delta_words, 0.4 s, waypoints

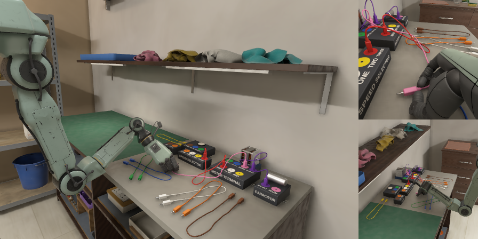R -10 470 921, 45 86 25, 49 0 -87, 1, tips 22 42 127, 24 72 130, 8 52 80, -13 49 72. Base. Camera 468, 1 25 97, 100 -3 0

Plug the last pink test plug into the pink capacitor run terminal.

R right 32 up 33 tipnear 1 ccw 3 tipright 7 open 1t500499501i500500500m499500506r500500505 B500500500
